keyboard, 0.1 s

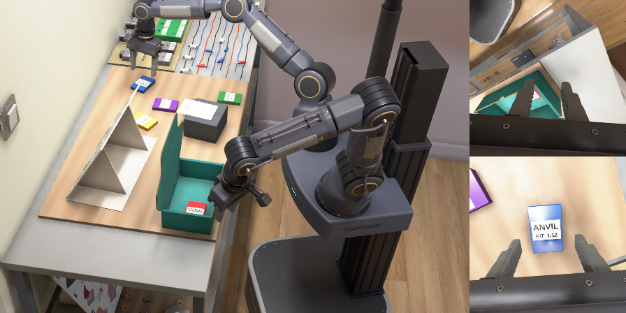R -249 1256 1839, -6 99 -12, -90 0 44, 72. L 39 1146 1076, -12 98 16, -70 3 -72, 36. Base. Camera 1330, 4 67 75, 100 -6 0

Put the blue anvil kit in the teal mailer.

R> s1
